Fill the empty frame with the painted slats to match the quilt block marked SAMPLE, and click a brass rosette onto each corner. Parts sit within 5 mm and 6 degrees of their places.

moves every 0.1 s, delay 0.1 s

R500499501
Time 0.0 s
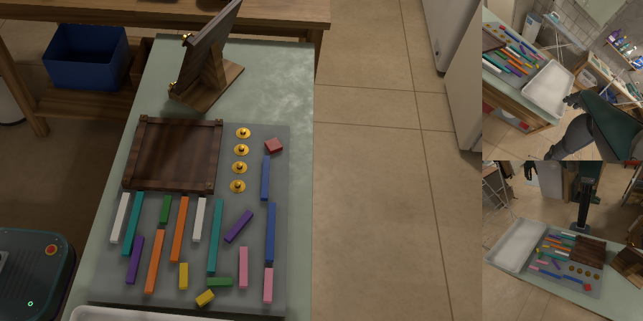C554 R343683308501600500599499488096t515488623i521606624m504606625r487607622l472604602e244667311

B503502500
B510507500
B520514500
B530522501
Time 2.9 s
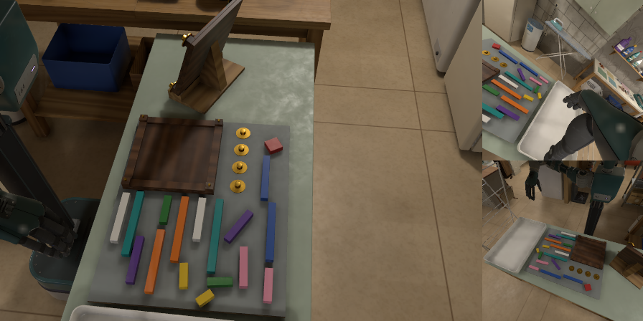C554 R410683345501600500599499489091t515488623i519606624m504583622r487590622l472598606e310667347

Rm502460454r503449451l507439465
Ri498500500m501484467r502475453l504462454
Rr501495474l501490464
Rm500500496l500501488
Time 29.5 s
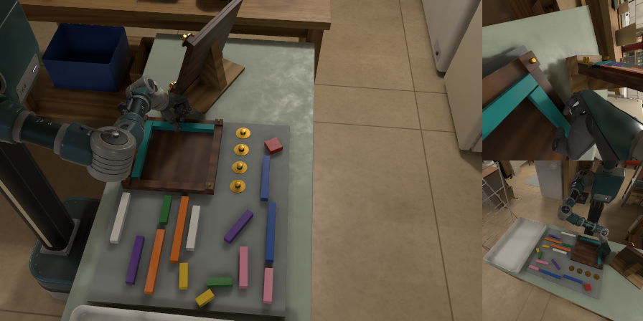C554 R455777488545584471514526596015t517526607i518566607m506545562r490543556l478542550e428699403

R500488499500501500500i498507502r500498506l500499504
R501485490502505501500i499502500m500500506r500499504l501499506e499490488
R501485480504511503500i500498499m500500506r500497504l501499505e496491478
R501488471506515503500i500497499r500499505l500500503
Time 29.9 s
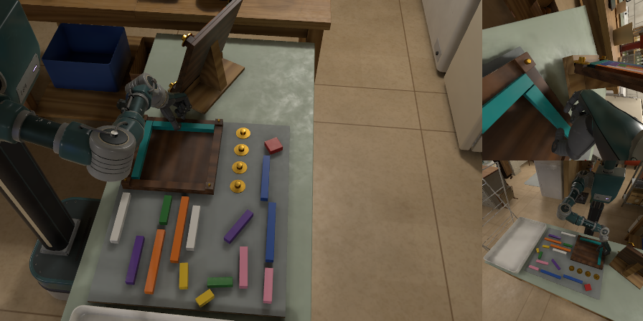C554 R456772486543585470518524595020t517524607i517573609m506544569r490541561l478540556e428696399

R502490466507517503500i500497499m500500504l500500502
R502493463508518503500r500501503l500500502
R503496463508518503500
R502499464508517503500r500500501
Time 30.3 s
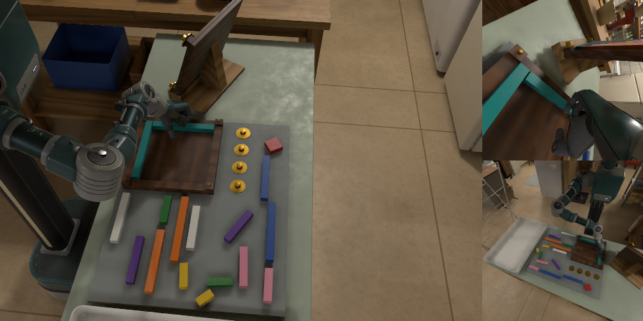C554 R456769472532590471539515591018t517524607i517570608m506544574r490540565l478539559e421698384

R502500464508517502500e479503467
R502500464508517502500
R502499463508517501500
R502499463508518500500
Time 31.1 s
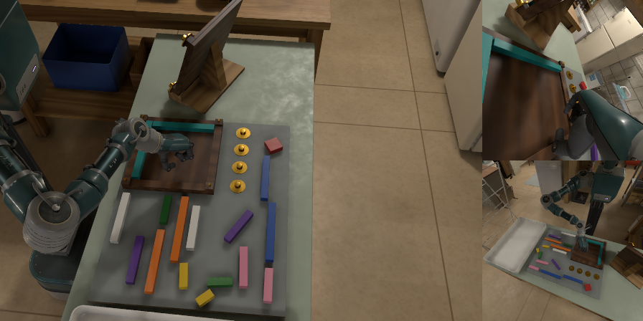C554 R457769442518597482578498563018t517524607i517570608m506544574r490540566l478539560e400702359

R502499463508517498500e470498477
R501500463508517497500e470499480
R501500463508518497500
R501500464508518496500
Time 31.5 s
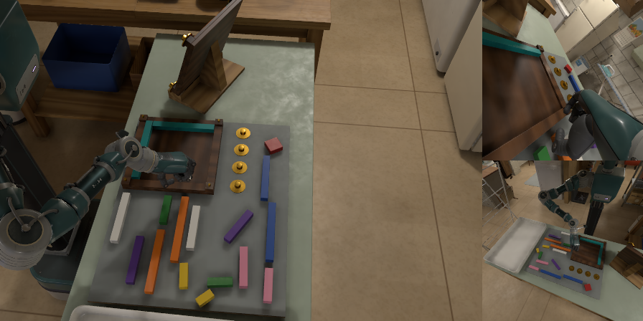C554 R458769426517598489590489542018t517524607i517570608m506544574r490540566l478539560e388701350

R501500464507517496500
R500502463507517495500
R500505464507517495500
R500510467506517495500
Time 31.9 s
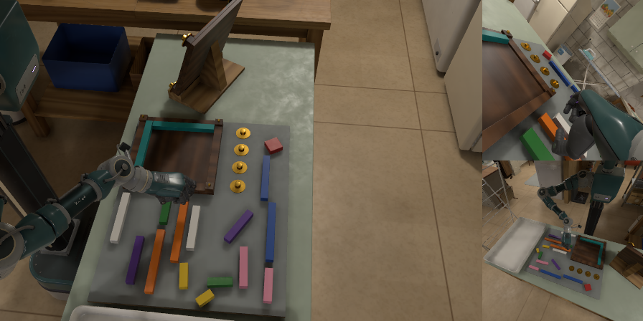C554 R458769411521598495596480517018t517524607i517570608m506544574r490540566l478539560e376702345

R500512472505516495500
R500512479504514495500e490504498
R500510485504511496500
R500506493502506497500
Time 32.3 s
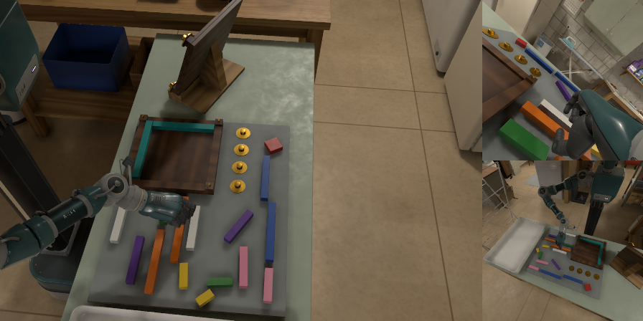C554 R459774400527596497596473496018t517524607i517570608m506544574r490540566l478539560e372704344

hold
hold
hold
R499511501t501505500i501495500
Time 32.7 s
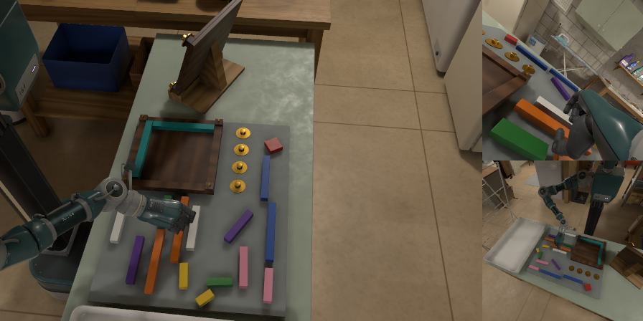C554 R459775399528596497595471492018t517524607i517570608m506544574r490540566l478539560e371704344

R499521500
R499518500i501495500
R499507501t500502499i500495500
R499500501i500495500
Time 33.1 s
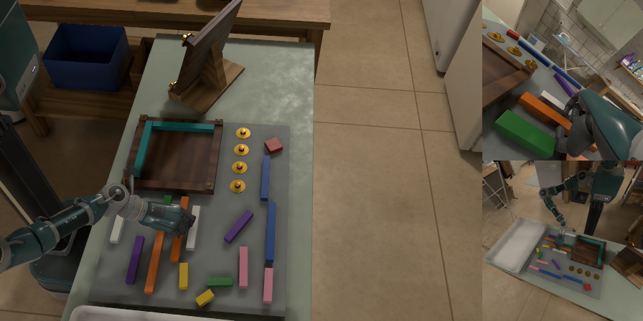C554 R459781399528596497596471492011t518529607i518565608m506544574r490540566l478539560e372707346

Rt500502500i500495500
Rt500501500i500499500
R499500501t500502499i501497498m500500499r500500499l501500499
Rt500505497i501494496m500500497r500500497l501500497
Rt501507496i502491495
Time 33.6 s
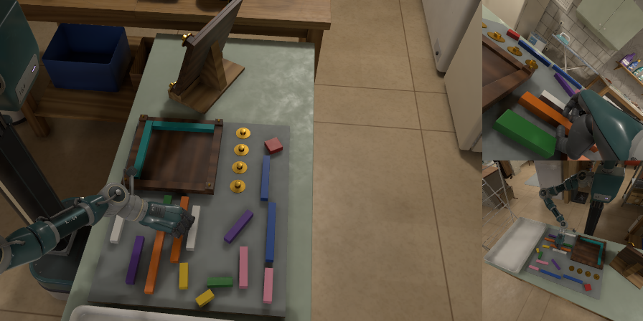C554 R459781399528596497596471492009t518530607i518563608m506544574r490540566l479539559e371707346

Rm500500497r500500497
Rt501508496i502489495m500500497r500500497l501500498
Rm500500497l501501498
R499493501m500500497r500500497l500500498
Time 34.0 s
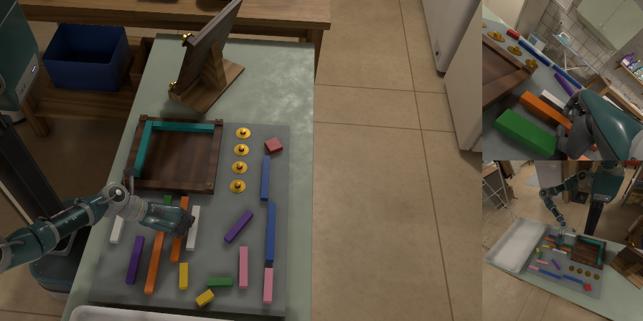C554 R459781399528596497596471492009t518530606i518563608m506544570r490540562l479539556e371707346

R499480501m500500497r500500497l500500498
R501470507499500500500
R504468519m500500497r500501497l500501498
R506474534e522501508
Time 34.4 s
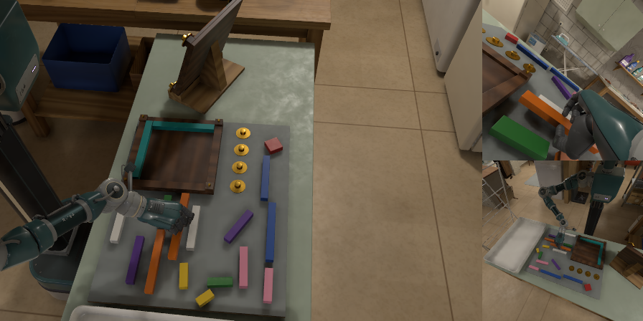C554 R459773400528596496596472492009t518530607i518562608m506544566r490540559l479540554e372704345

R509480545m500500497l500501498
R510487551500500500500
R511494553m500501498r499501499l500501499
R510498553e537520531
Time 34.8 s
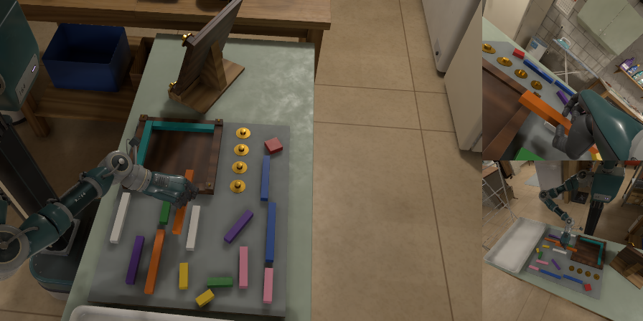C554 R463766418528596497596472492009t518530607i518562608m506544563r490541557l478541551e386711353

R510500553e537518534
R511499553r500502499e535517537
R510500553e532517539
R510502550e528515539
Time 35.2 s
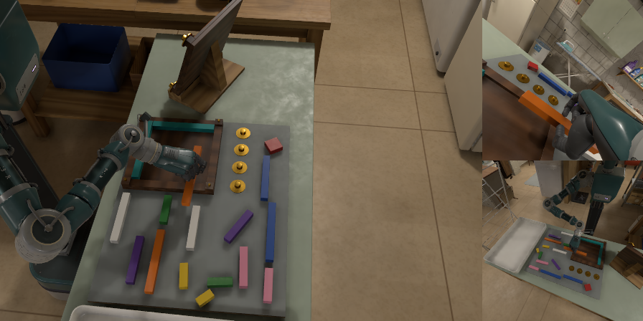C554 R468767439528596496596472492009t519530607i518562608m506545562r490542556l478542551e400718368

R509507545500500499500e523514537
R507510536
R504510527
R502507517
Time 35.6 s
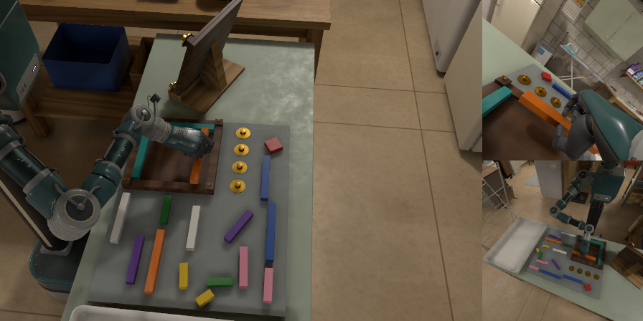C554 R472770456529596496595471492009t519530607i518562608m506545562r490543556l478542551e408723382

R501503508
hold
hold
hold
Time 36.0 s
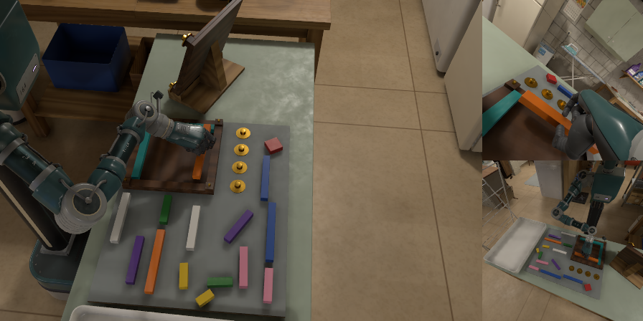C554 R472771458529596497595471492009t519530607i518562608m506545562r490543556l478542551e408724383

R499507501501498502500
R499513501501496504500
R500512502500496503500t499509495
R500505504500498501500
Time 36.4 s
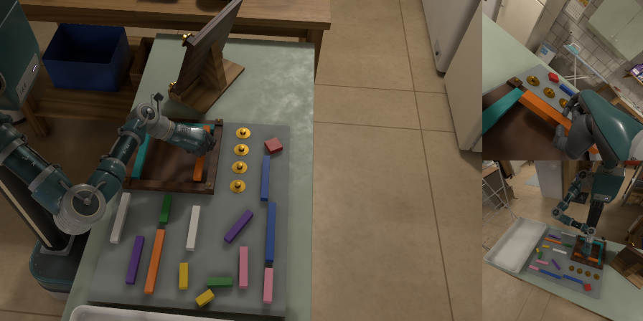C554 R472774459525597498597474495009t519530607i518562608m506545562r490543556l478542551e407724383

R501506503
R503509501
R506508500e502499502
R508504500
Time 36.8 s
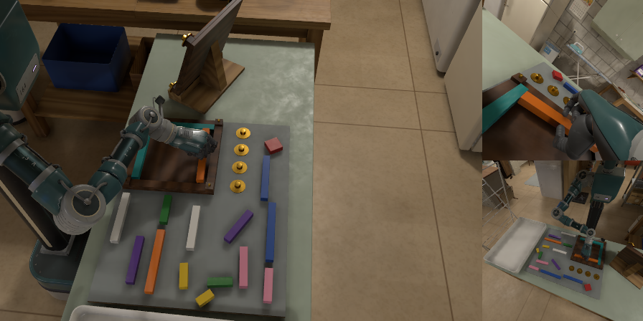C554 R473778459525597499597475496009t518530607i518562608m506545562r490543556l478542551e408725384

hold
hold
R500499501
hold
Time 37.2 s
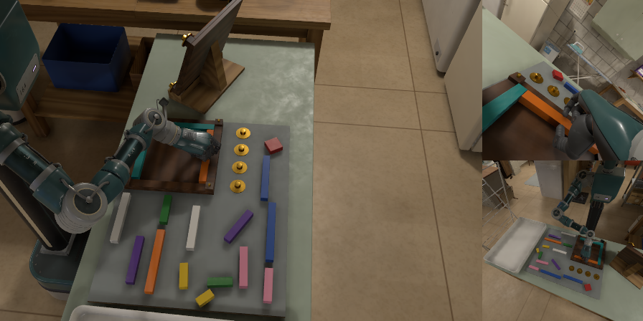C554 R475778459525597499597475496009t518530607i518562608m506545562r490543556l478542551e408725384

hold
Rt499504498i501495498
R499500501t500501500i500499500
Rt500499500i500501500
Rt500498500i500502500
Rt500497500i500503500
Rt500497500i500505500m500500501r500499501l500500501
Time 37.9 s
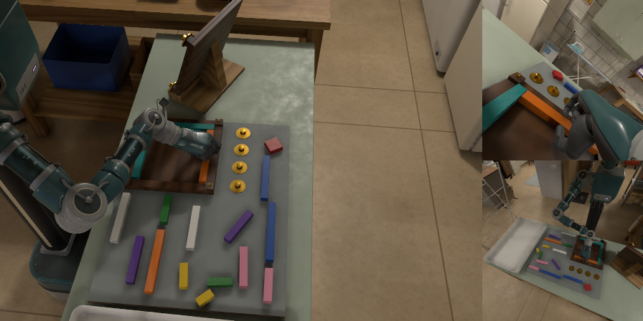C554 R475778459525597499597475496011t518528607i518564609m506545562r490543556l478542551e408725384

Rt499499499i499503499m500499505r500498504l501498503
Rm500498507l501498505
Rm500498508r500499507l500499503
R499500501m500500506r500499505l500500502
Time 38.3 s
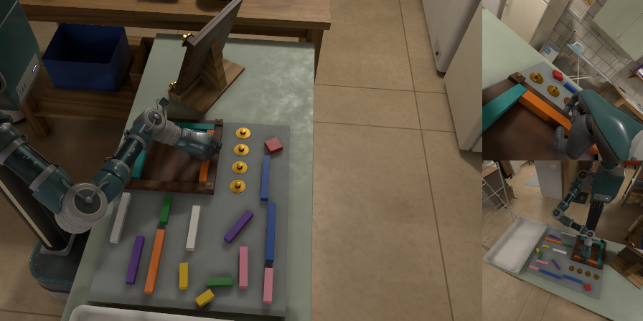C554 R475778459525597499597475496014t517526606i517567608m506543568r490541559l479540555e408725384

Rm500501504r500499504l500500502
Rm500501503r500500502
R499500501r500500502l500500502
Rl500500502
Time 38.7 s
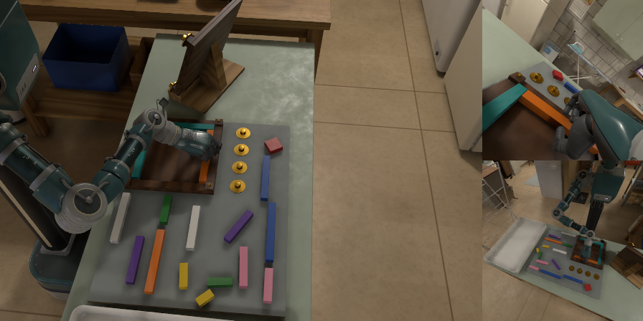C554 R475778459525597499597475496014t517527606i517567608m506544574r490540565l478540558e408725384

hold
R499498501t500497500i500502500
R499493501l501500501
R498486498i500502500
R494481486500500502500l501499501
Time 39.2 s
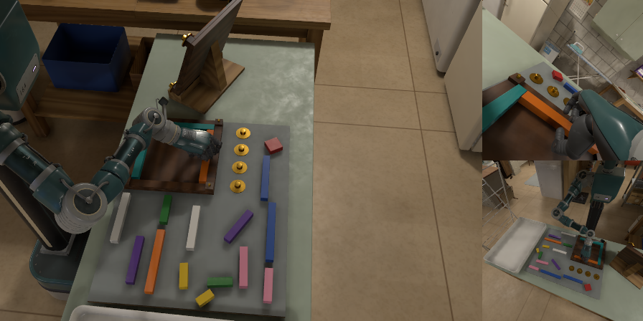C554 R475776459525597499597475496018t517524606i517569608m506544574r490540566l479540559e408724383

R489480472500500504500e492483471
R485484458500501505500e484480461
R482490451500501505500e477480458
R480496448499501506500e471482458
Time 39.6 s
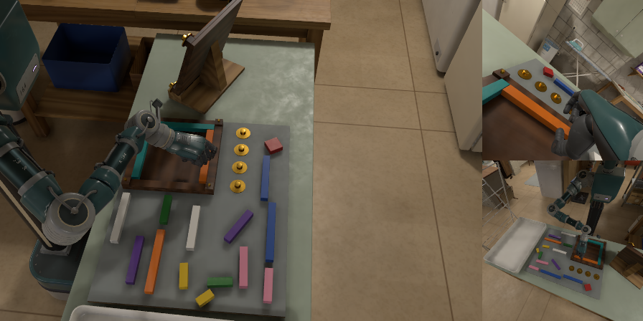C554 R469770443520598499598480495018t517524606i517570608m506544574r490540566l479539560e402717369

R480498448499501506500e468481460
R480500449500501506500e466479462
R481500449500501506500e464477464
R481499448500501506500e463476467
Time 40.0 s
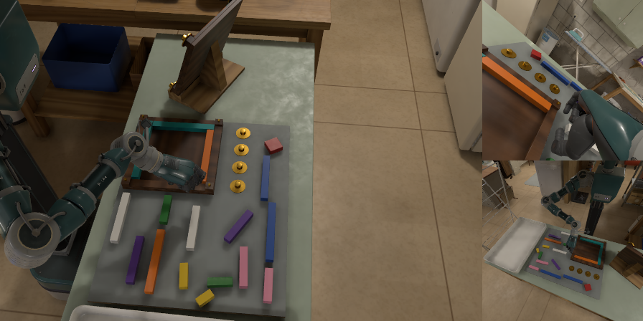C554 R461770422512599498599488494018t517524606i517570608m506544574r490540566l479539560e389709354

R481499448500501506500e462475471
R481499448500501505500e461474474
R481499449500500505500
R480500449500500506500
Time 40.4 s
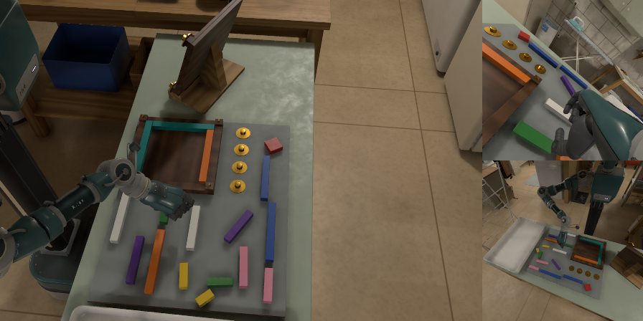C554 R453769401504600499600496493018t517524606i517570608m506544574r490540566l479539560e373699344

R480502449500501506500
R482508453500501505500
R485515460500501505500
R489519470500501505500
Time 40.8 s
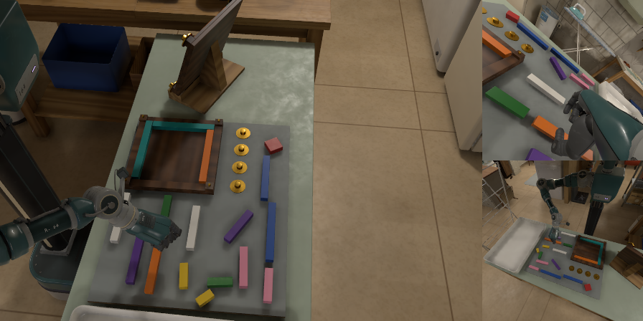C554 R446772381497600499600503492018t517524606i517570608m506544574r490540566l479539560e360692339

R492517479
R495511489500500502500
hold
hold
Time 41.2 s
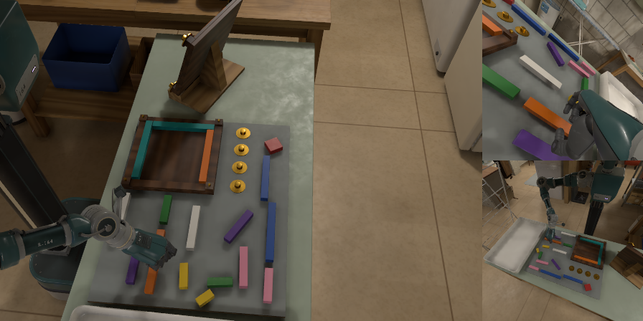C554 R443777375493600499599507491018t517524606i517570608m506544574r490540566l479539560e359691339

hold
hold
R499506501t500503500i500497500
R499511500t500505500i500495500
R499510500
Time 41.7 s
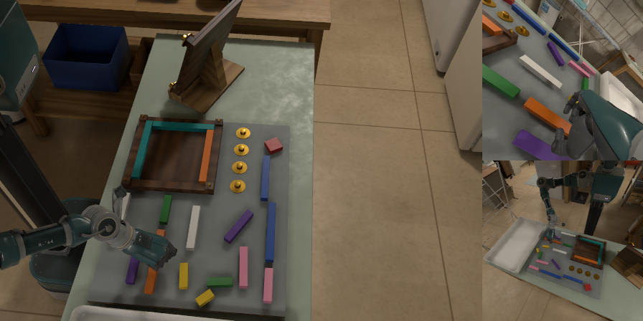C554 R443779375493600499599507491016t517525606i517568608m506544574r490540566l479539560e359692339

R500504500t500503500i501495500
Rt500502500i501495500
Rt500502500i501495500
Rt500502500i500495500
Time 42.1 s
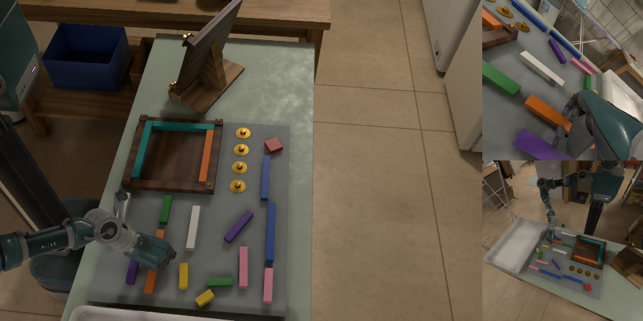C554 R444781375493600499599507491009t517529606i518562608m506544574r490540566l479539560e360693339

Rt500500499i500498499
Rt501504498i501495497m500500498r500500498l500501498
Rt501507496i502493495m500500497r500500497l500500497
Rt501508497m500500497l501500497
Rt500509496i501490495m500500497r500500497l501500497
